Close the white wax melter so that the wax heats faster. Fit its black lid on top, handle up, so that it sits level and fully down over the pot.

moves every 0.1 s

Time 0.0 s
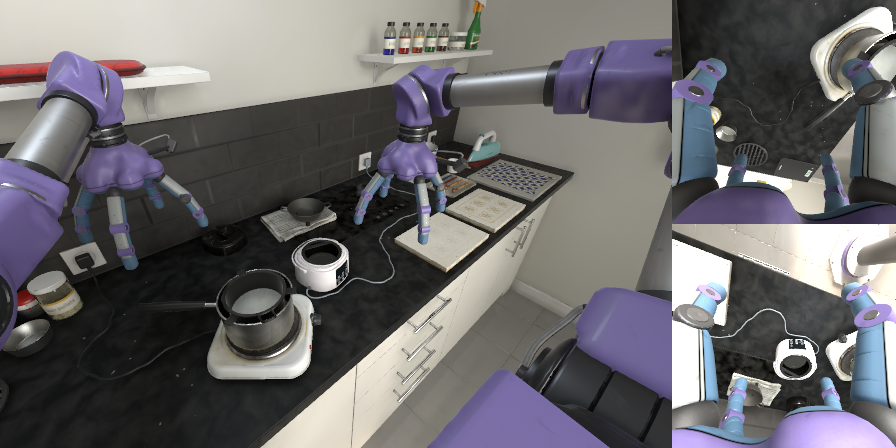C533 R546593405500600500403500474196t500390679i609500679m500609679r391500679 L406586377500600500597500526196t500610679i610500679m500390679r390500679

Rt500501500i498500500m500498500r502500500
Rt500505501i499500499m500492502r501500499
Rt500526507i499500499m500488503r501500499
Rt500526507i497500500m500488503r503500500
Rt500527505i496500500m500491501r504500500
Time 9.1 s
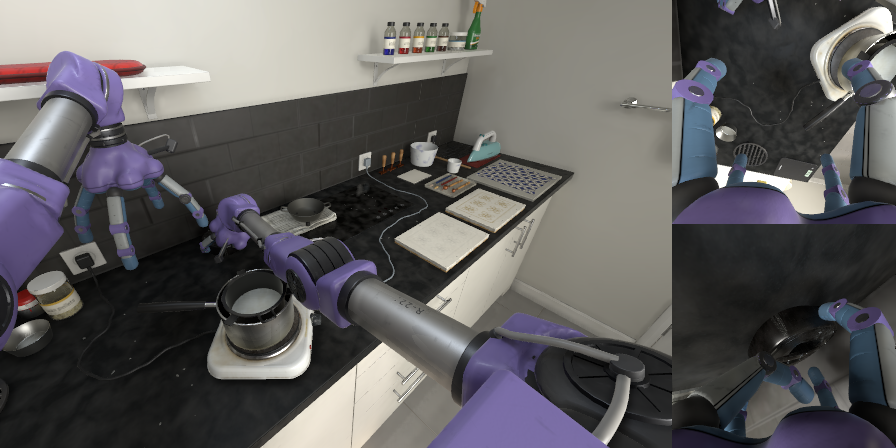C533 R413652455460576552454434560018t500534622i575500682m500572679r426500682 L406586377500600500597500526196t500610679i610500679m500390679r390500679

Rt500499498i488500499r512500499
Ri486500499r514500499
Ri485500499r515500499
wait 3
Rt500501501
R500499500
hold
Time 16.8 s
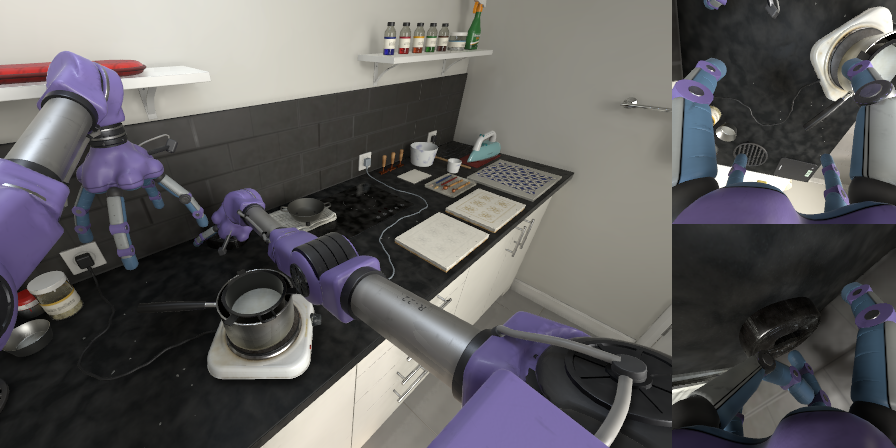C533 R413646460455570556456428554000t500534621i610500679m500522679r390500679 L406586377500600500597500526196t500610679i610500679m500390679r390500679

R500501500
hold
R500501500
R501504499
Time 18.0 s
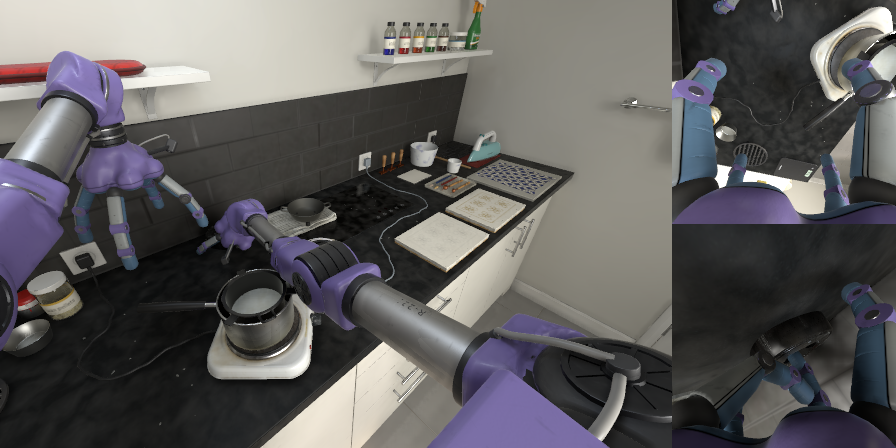C533 R414653459455570555456428554000t500534621i610500679m500522679r390500679 L406586377500600500597500526196t500610679i610500679m500390679r390500679

R502500497498500498500
R504499495496500497500
R506499492494500495500
R509497488491500493500
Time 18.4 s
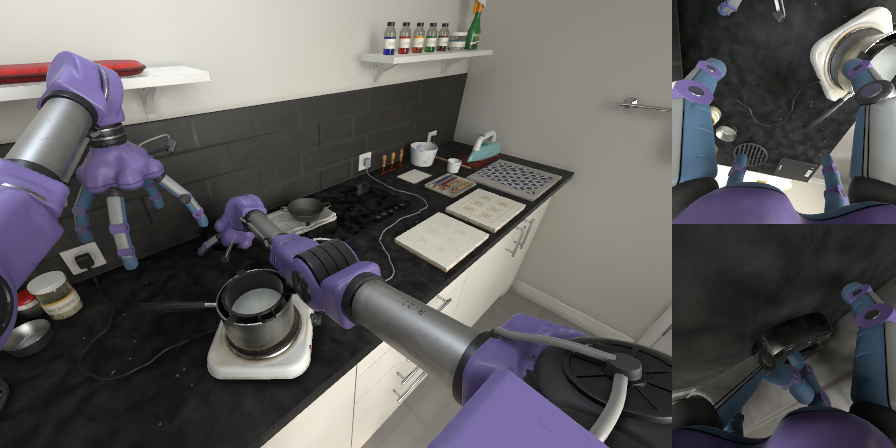C533 R416653457458575552453433558000t500534621i610500679m500523679r390500679 L406586377500600500597500526196t500610679i610500679m500390679r390500679

R511496484490500492500m500498500
R513496482489500491500
R514497481489500491500m500499500
R515496481489500491500m500499499
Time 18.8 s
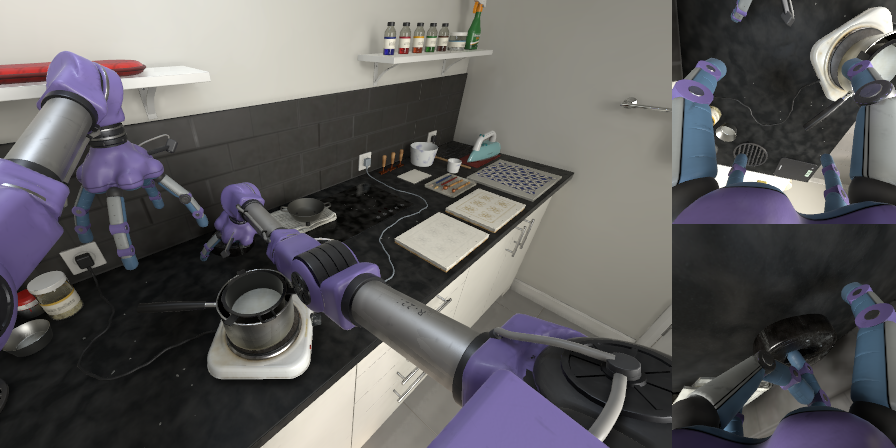C533 R421652449468586540446449567000t500534621i610500679m500522679r390500679 L406586377500600500597500526196t500610679i610500679m500390679r390500679

R516497480489500491500
R515497480490500492500m500500499
R515497480491500493500
R514498482491500493500m500501500
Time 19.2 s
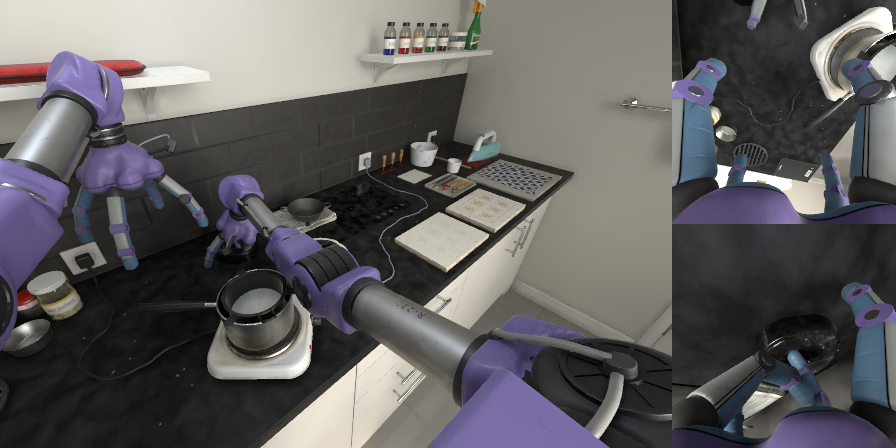C533 R429651439479594526441466573000t500534621i610500679m500522678r390500679 L406586377500600500597500526196t500610679i610500679m500390679r390500679

R511498485492500494500m500500501
R508499488494500496500m500500501
R506499492497500497500
R503496496498500498500m500498500
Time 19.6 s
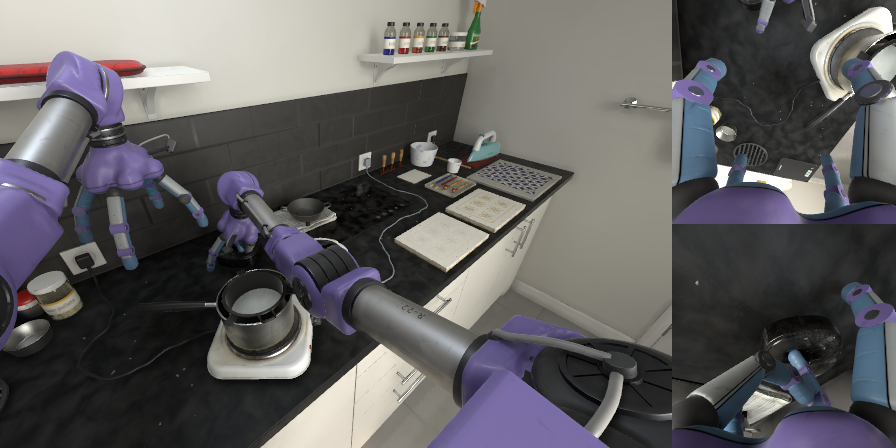C533 R432650435484597520439474575000t500534621i610500679m500523679r390500679 L406586377500600500597500526196t500610679i610500679m500390679r390500679

R500492500
R497486504501500501500m500499499
R494484508504501503500
R490487514507502505500m500501500
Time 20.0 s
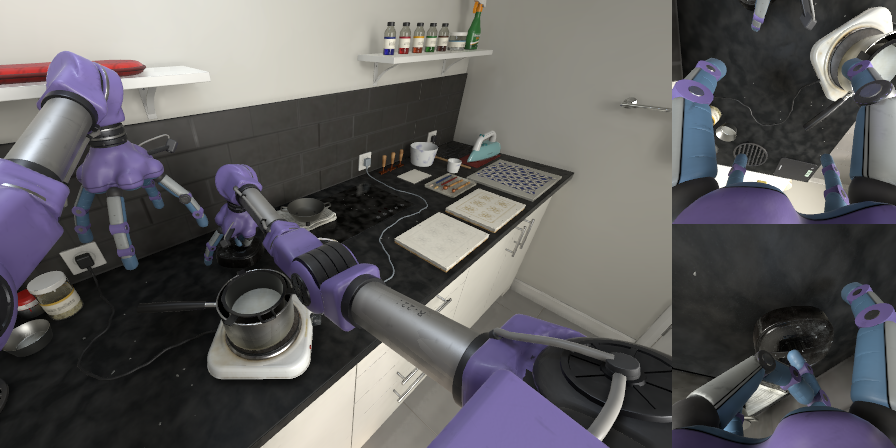C533 R430644438482596523440471575000t500534621i610500679m500521679r390500679 L406586377500600500597500526196t500610679i610500679m500390679r390500679

R487493518508502506500
R487497519508501506500
R489500516507501506500
R492501512505501504500
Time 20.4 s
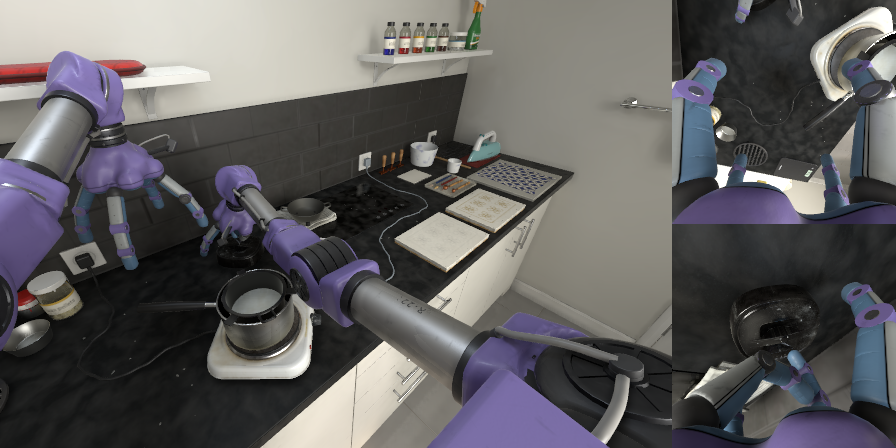C533 R425643445475591533445459572000t500534621i610500679m500522679r390500679 L406586377500600500597500526196t500610679i610500679m500390679r390500679

R494501509503501503500
R496500505502500502500
hold
hold
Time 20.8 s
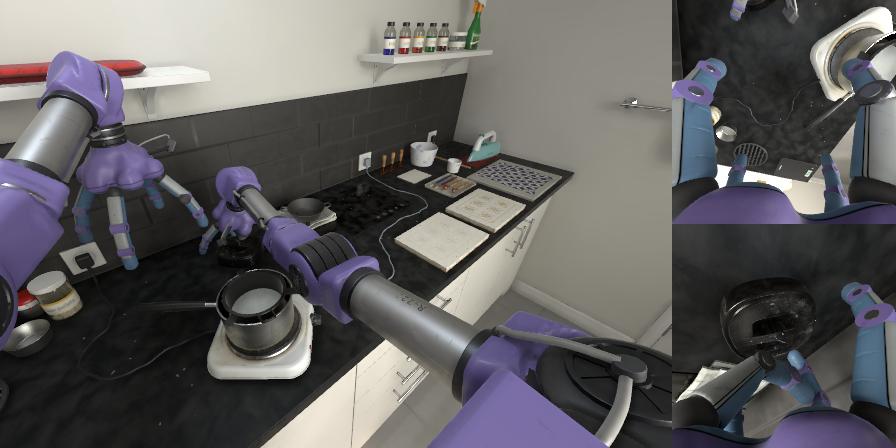C533 R424643447473590535446456572000t500534621i610500679m500522679r390500679 L406586377500600500597500526196t500610679i610500679m500390679r390500679

hold
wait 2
Ri498500500m500507500r502500500
hold
Ri498500500m500507500
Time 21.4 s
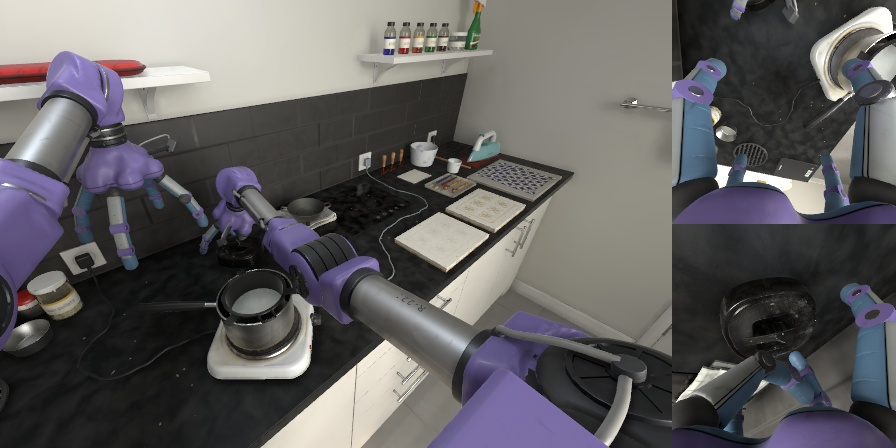C533 R424643447473590535446456572000t500534621i608500679m500527679r392500679 L406586377500600500597500526196t500610679i610500679m500390679r390500679

Ri497500500m500508500r503500500
Ri497500500m500509501
Ri497500500m500510501r503500500
Ri496500500m500511501r504500500
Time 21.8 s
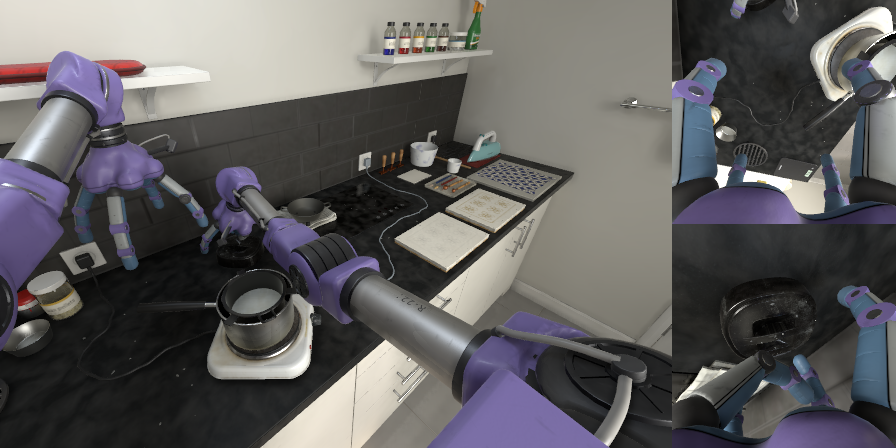C533 R424643447473590535446456572000t500534621i604500679m500536680r395500679 L406586377500600500597500526196t500610679i610500679m500390679r390500679

Ri496500500m500511501r504500500
Rm500511501r504500500
Rm500512501r502500500
Rm500512501
